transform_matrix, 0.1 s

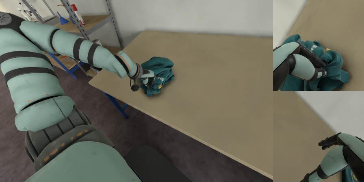R 402 -52 323, 0 0 -100, 100 0 0, 81, tips 13 -10 103, 18 89 104, 3 90 105. L 420 251 65, 0 1 -100, -95 31 0, 1, tips 12 -32 104, 18 -43 106, 3 -48 103. Base. Head 42 42. Camera 197 57 430, 34 50 -80, 64 -74 -19
right matrix: -0.001 1.000 -0.003 0.402 1.000 0.001 -0.002 -0.052 -0.002 -0.003 -1.000 0.323; gripper: 0.081; thumb: 0.013 -0.010 0.103; index: 0.018 0.089 0.104; middle: 0.003 0.090 0.105
left matrix: -0.309 -0.951 0.000 0.420 -0.951 0.309 0.012 0.251 -0.011 0.004 -1.000 0.065; gripper: 0.001; thumb: 0.012 -0.032 0.104; index: 0.018 -0.043 0.106; middle: 0.003 -0.048 0.103
base: 0.000 0.000 0.000
head: 0.732 0.732

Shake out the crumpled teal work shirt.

right matrix: -0.001 1.000 -0.002 0.402 1.000 0.001 -0.001 -0.052 -0.001 -0.002 -1.000 0.323
left matrix: -0.309 -0.951 0.005 0.429 -0.951 0.309 0.005 0.250 -0.006 -0.003 -1.000 0.107; gripper: 0.000; thumb: 0.018 -0.067 0.084; index: 0.015 -0.018 0.092; middle: 0.004 -0.040 0.100
